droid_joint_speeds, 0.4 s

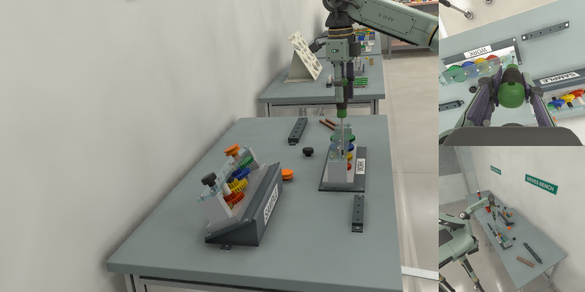R joints -72 119 63 90 58 114 1, 640 140 276, -1 0 -100, 54 84 0, 33. Torso joints 604. Base. Camera 915 1337 568, 5 -95 -32, -99 -2 -11

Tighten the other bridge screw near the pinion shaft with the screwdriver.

[0.03, 0.01, 0.03, -0.01, 0.00, -0.01, -2.16, 1.00, 0.003, 0.000, 0.000, 0.000]
